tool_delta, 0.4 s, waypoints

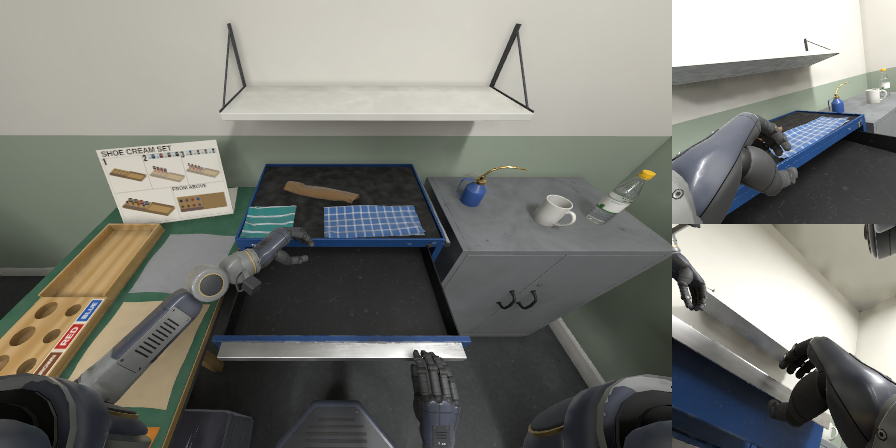R 186 592 129, 0 21 98, 0 -98 21, 47, tips 15 15 124, 21 78 125, 4 78 125, -13 78 121, -28 80 109. L -79 477 366, 66 70 28, -28 57 -77, 24, tips 15 -27 124, 21 -66 125, 4 -67 125, -13 -67 121, -27 -69 109. Base. Head 0 46. Camera 1518, 0 72 70, 100 0 0

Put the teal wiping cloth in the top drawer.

R480557478523503497501t500500500i501501500m499500500r500501500l500500500 L487488494490497514501t500500500i500500500m500500500r500500500l500500500 B500500500 E504497
